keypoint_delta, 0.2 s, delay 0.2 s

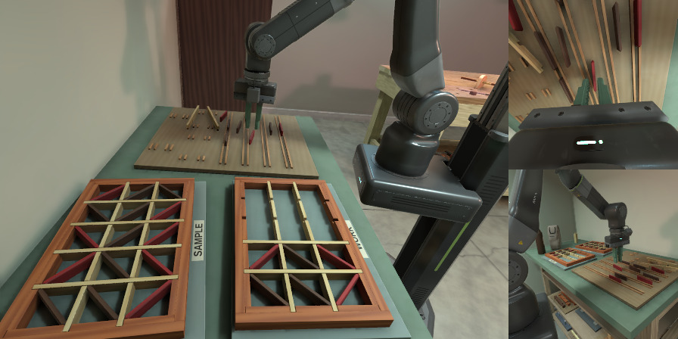R 21 305 736, 0 100 0, 99 0 -16, 16. Camera 368, 4 53 85, 100 -8 0

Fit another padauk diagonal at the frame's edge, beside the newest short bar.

R500504500500501500500500500
